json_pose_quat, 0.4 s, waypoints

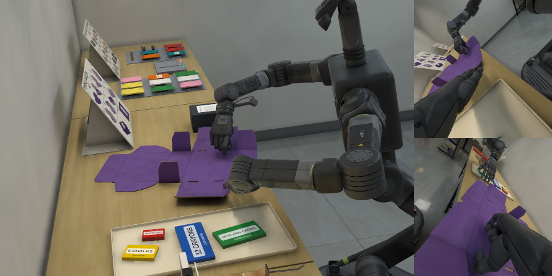R 476 -88 803, 2 13 -99, 9 99 14, 30, tips 16 16 107, 16 78 107, 6 43 74, -10 41 66, -21 39 59. L 385 315 809, 4 -10 -99, -16 98 -11, 29, tips 56 -104 74, 27 -143 97, 5 -153 102, -18 -145 97, -40 -123 85. Base. Camera 257 1756 1643, 14 -91 -38, -99 -12 -8
{"right": {"position": [0.476, -0.088, 0.803], "rotation": [0.005, 0.047, 0.997, 0.068], "gripper": 0.030, "thumb": [0.016, 0.016, 0.107], "index": [0.016, 0.078, 0.107], "middle": [0.006, 0.043, 0.074], "ring": [-0.010, 0.041, 0.066], "little": [-0.021, 0.039, 0.059]}, "left": {"position": [0.385, 0.315, 0.809], "rotation": [0.015, -0.083, 0.995, -0.054], "gripper": 0.029, "thumb": [0.056, -0.104, 0.074], "index": [0.027, -0.143, 0.097], "middle": [0.005, -0.153, 0.102], "ring": [-0.018, -0.145, 0.097], "little": [-0.040, -0.123, 0.085]}, "base": [0.000, 0.000, 0.000]}

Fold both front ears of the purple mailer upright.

{"right": {"position": [0.475, -0.086, 0.798], "rotation": [0.001, 0.046, 0.996, 0.071], "thumb": [0.017, 0.012, 0.104], "index": [0.016, 0.077, 0.107]}, "left": {"position": [0.384, 0.298, 0.789], "rotation": [0.013, -0.083, 0.995, -0.053], "index": [0.027, -0.144, 0.097]}}
